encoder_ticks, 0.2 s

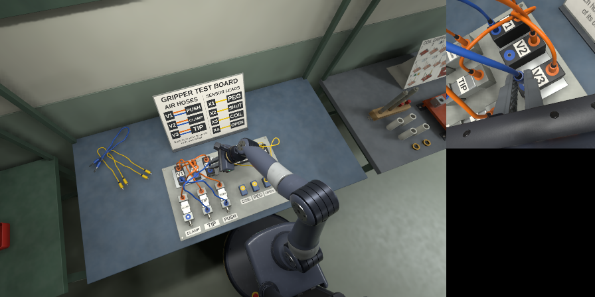R joints -10 29 92 49 51 -95, 516 213 135, 17 62 -76, 97 -25 0, 12. Torso joints 438. Base. Camera 209 301 1086, 35 -16 -92, -34 -94 3
1935,2381,3093,2605,2629,970,12,438,0,0,2048

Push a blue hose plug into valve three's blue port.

1934,2387,3098,2610,2621,963,0,438,0,0,2048
